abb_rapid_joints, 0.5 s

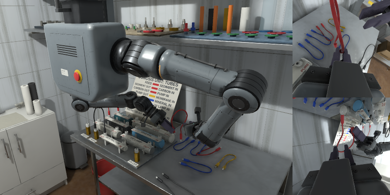R joints 49 82 -114 118 28 16 -138, 368 -237 1081, 59 75 -29, -80 58 -13, 21. L joints 13 16 -51 103 -34 -36 33, 374 -134 1018, 27 -74 -61, -91 -41 9, 12. Torso joints 622. Base. Camera -517 -778 1615, 69 64 -35, 67 -74 -3
T_ROB_R: MoveAbsJ [49.1,81.5,-113.9,118.4,28.3,16.3,-138.1], vmax, fine, tool0;
T_ROB_R: g_MoveTo 21.3;
T_ROB_L: MoveAbsJ [12.6,16.5,-51.5,102.9,-34.0,-36.0,33.1], vmax, fine, tool0;
T_ROB_L: g_MoveTo 12.4;
Set_torso [622.3];
Set_base [0.0,0.0,0.0];

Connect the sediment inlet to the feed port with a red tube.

T_ROB_R: MoveAbsJ [52.4,84.2,-107.7,117.7,10.5,18.3,-92.1], vmax, fine, tool0;
T_ROB_R: g_MoveTo 36.3;
T_ROB_L: MoveAbsJ [17.7,11.3,-50.1,105.4,-48.5,-50.7,45.2], vmax, fine, tool0;
T_ROB_L: g_MoveTo 0.4;
Set_base [0.0,0.1,0.0];
